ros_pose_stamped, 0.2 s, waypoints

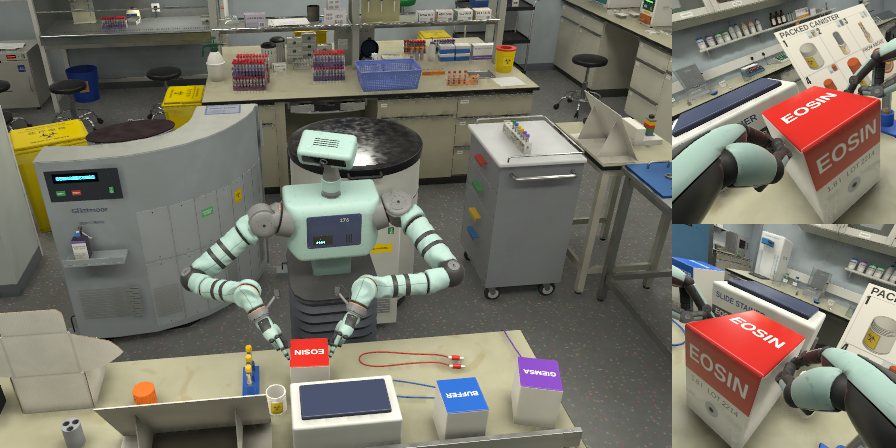R 433 -206 122, 5 46 -88, 99 6 9, 0, tips 28 65 80, 19 91 102, 4 34 54. L 443 -54 122, -3 -46 -89, -97 22 -8, 0, tips 28 -66 80, 18 -89 104, 4 -33 54. Base. Camera 1935 -246 1427, -86 12 -50, 14 99 -1
right_pose: {position: {x: 0.4328, y: -0.2065, z: 0.1221}, orientation: {x: -0.659, y: -0.713, z: -0.193, w: 0.143}}
right_gripper: {position: 0.0000}
right_thumb: {thumb_x: 0.0280, thumb_y: 0.0654, thumb_z: 0.0798}
right_index: {index_x: 0.0190, index_y: 0.0910, index_z: 0.1020}
right_middle: {middle_x: 0.0044, middle_y: 0.0339, middle_z: 0.0542}
left_pose: {position: {x: 0.4432, y: -0.0541, z: 0.1215}, orientation: {x: 0.598, y: -0.765, z: 0.179, w: 0.159}}
left_gripper: {position: 0.0000}
left_thumb: {thumb_x: 0.0277, thumb_y: -0.0658, thumb_z: 0.0795}
left_index: {index_x: 0.0178, index_y: -0.0891, index_z: 0.1042}
left_middle: {middle_x: 0.0043, middle_y: -0.0334, middle_z: 0.0539}
base: {forward: 0.0000, left: 0.0000, turn_left: 0.000}

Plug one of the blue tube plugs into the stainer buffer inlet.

right_pose: {position: {x: 0.4333, y: -0.2030, z: 0.1206}, orientation: {x: -0.654, y: -0.717, z: -0.190, w: 0.148}}
right_thumb: {thumb_x: 0.0279, thumb_y: 0.0659, thumb_z: 0.0793}
right_index: {index_x: 0.0266, index_y: 0.0920, index_z: 0.1021}
right_middle: {middle_x: 0.0045, middle_y: 0.0336, middle_z: 0.0541}
left_pose: {position: {x: 0.4432, y: -0.0571, z: 0.1208}, orientation: {x: 0.593, y: -0.769, z: 0.177, w: 0.162}}
left_thumb: {thumb_x: 0.0276, thumb_y: -0.0663, thumb_z: 0.0791}
left_index: {index_x: 0.0239, index_y: -0.0941, index_z: 0.1002}
left_middle: {middle_x: 0.0043, middle_y: -0.0334, middle_z: 0.0538}
base: {forward: 0.0000, left: -0.0002, turn_left: 0.000}
